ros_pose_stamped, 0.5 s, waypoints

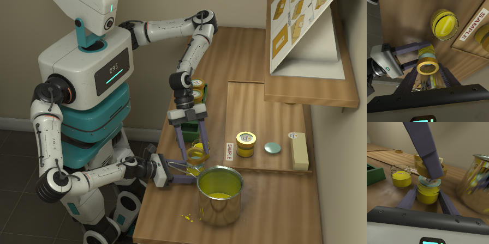R 486 -27 21, 67 66 -34, 71 -71 0, 65. L 484 -29 111, 40 -34 -85, 64 77 0, 70. Base. Camera 1087 -1220 1290, -38 69 -61, 88 47 -1
right_pose: {position: {x: 0.4862, y: -0.0275, z: 0.0215}, orientation: {x: -0.757, y: -0.313, z: -0.530, w: 0.219}}
right_gripper: {position: 0.0651}
left_pose: {position: {x: 0.4841, y: -0.0289, z: 0.1112}, orientation: {x: 0.328, y: 0.904, z: -0.094, w: 0.257}}
left_gripper: {position: 0.0699}
base: {forward: 0.0000, left: 0.0000, turn_left: 0.000}

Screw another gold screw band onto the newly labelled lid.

right_pose: {position: {x: 0.4861, y: -0.0275, z: 0.0215}, orientation: {x: -0.757, y: -0.312, z: -0.530, w: 0.219}}
right_gripper: {position: 0.0540}
left_pose: {position: {x: 0.4841, y: -0.0288, z: 0.1012}, orientation: {x: 0.328, y: 0.904, z: -0.096, w: 0.258}}
left_gripper: {position: 0.0600}
